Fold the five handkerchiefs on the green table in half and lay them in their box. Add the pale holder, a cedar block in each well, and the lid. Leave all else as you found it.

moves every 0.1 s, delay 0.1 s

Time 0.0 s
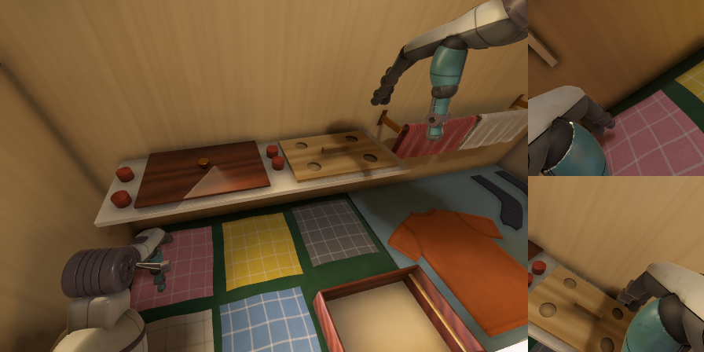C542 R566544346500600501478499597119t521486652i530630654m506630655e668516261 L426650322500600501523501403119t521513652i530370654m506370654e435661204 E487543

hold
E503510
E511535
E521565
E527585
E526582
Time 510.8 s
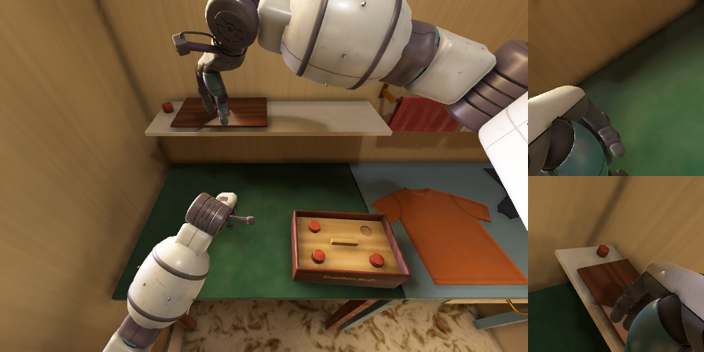C544 R467566379499600501448499585051t521523653i530594655m506594655e593535335 L471658353500600502505502400017t521461653i530424654m506423654e413655241 E500546

R459500526501503500500e455494511
R460501528501502500500e456496509
R461502530501502501500e457498507
R462503532501502501500
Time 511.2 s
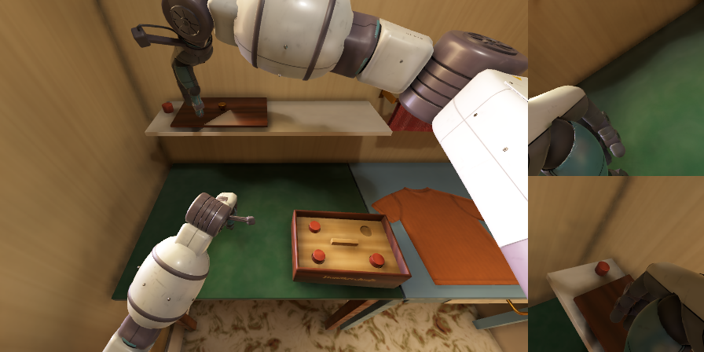C544 R450566390500600501451499587051t521523653i530594655m506594655e574533339 L471658353500600502505502400017t521461653i530424654m506423654e413655241 E500546

R463503534501502500500
R464503535501502500500
R464504535
R465505535502501501500e455497498
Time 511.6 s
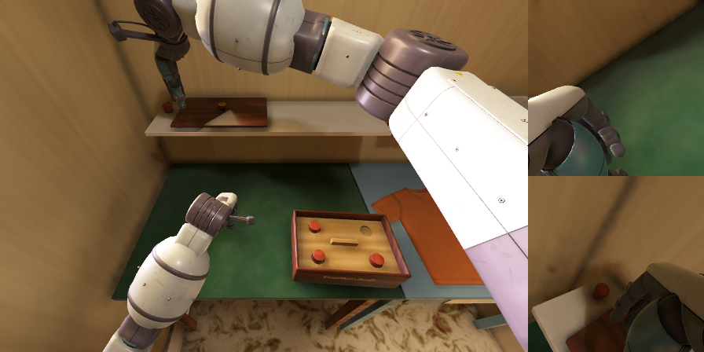C544 R435567403500600500454500589051t521523653i530594655m506594655e554533341 L471659353500600502505502400017t521461653i530424654m506423654e413655241 E500546

R467507534502501501500e455487496
R470509532e456489494
R473512529501501500500
R479514523
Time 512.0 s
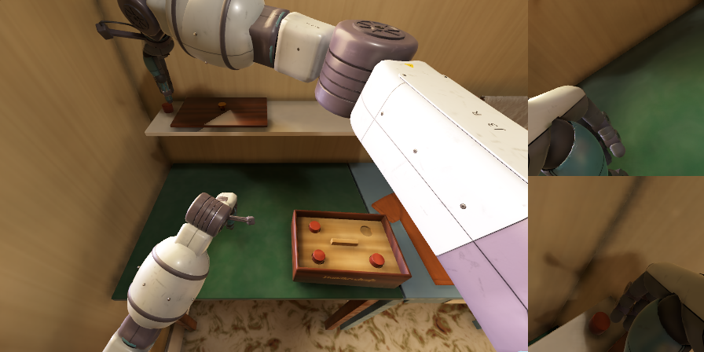C544 R421569416500600501456499590051t521523653i530594655m506594655e535529340 L471658353500600502505502400017t521461653i530424654m506423654e413655241 E500546

R485514517501501501500
R493509510
hold
hold
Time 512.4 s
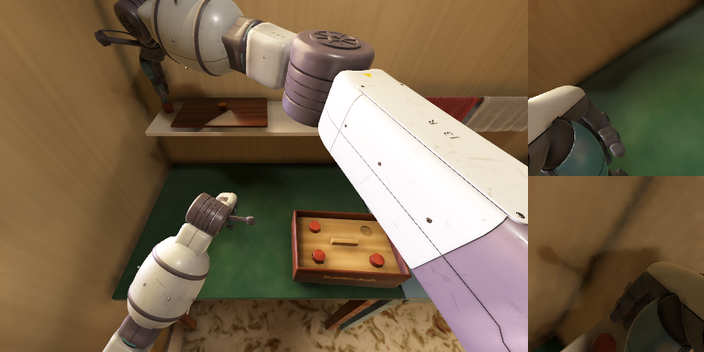C544 R414574423499600501457499590051t521523653i530594655m506594655e523532337 L471659353500600502505502400017t521461653i530424654m506423654e413655241 E500546

R502500501501500500500
hold
R500503501
R499507501
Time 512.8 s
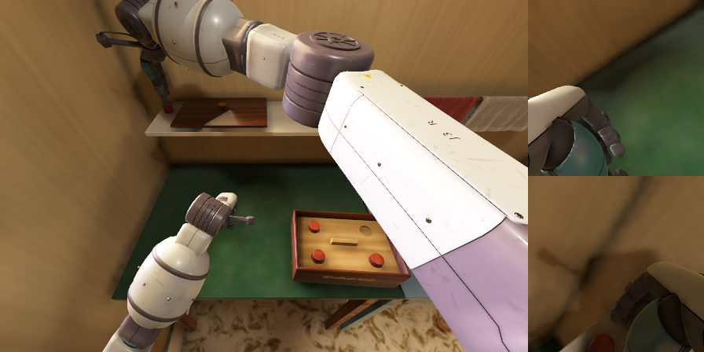C544 R414574424499600502457498590051t521523653i530594655m506594655e523532338 L471659353500600502505502400017t521461653i530424654m506423654e413655241 E500546

R500511502
R500512502
R500512501
R500511500
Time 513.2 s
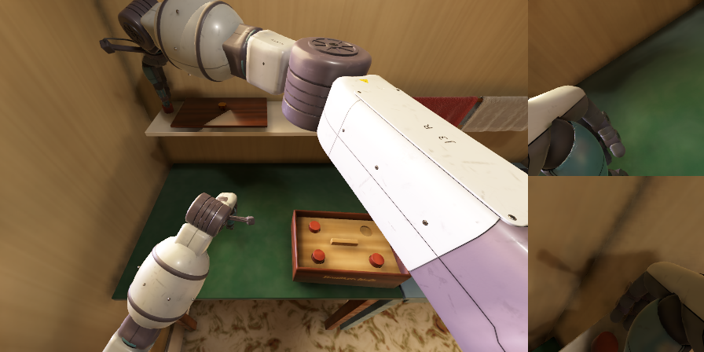C544 R414578424499600502457498590051t521523653i530594655m506594655e523534338 L471659353500600502505502400017t521461653i530424654m506423654e413655241 E500546

R500512500
R500512500
R500510500
hold
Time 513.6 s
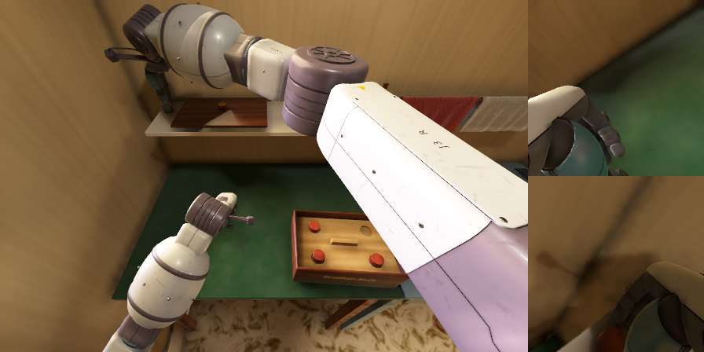C544 R414583424499600502457498590051t521523653i530594655m506594655e523537338 L471659353500600502505502400017t521461653i530424654m506423654e413655241 E500546

hold
hold
hold
Rt500503500i500498500m500498500
Rt500506500i500494500m500494500
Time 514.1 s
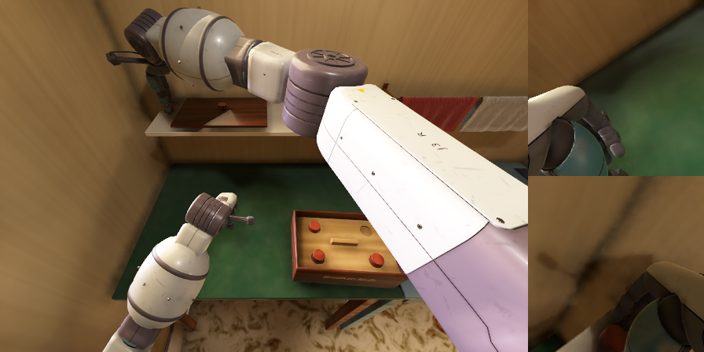C544 R414584425499600502457498590051t521523653i530594655m506594655e523538338 L471659353500600502505502400017t521461653i530424654m506423654e413655241 E500546

Rt500506500
Rt500505500i500494500m500494500
Rt500504500i500494500m500494500
Rt500503500i500494500m500494500
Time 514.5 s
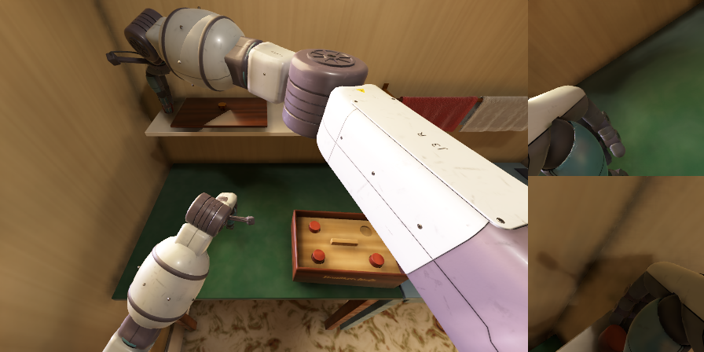C544 R414584424499600502457498590037t522529653i530587655m506587655e523538338 L471659353500600502505502400017t521461653i530424654m506423654e413655241 E500546

Rt500504500i500494500m500494500
Rt500504500i500494500m500494500
Rt500499500i500499500m500494500
Rm500494500
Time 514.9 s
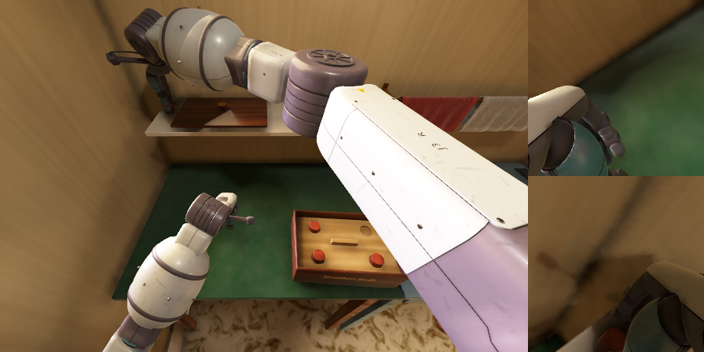C544 R414584425499600502457498590028t522532654i530581655m506580655e523538338 L471659353500600502505502400017t521461653i530424654m506423654e413655241 E500546

Rt500505499i499496499m500499499
Rt500511498i499493498
Rt500510498i500494499
Rt501509498m500498499
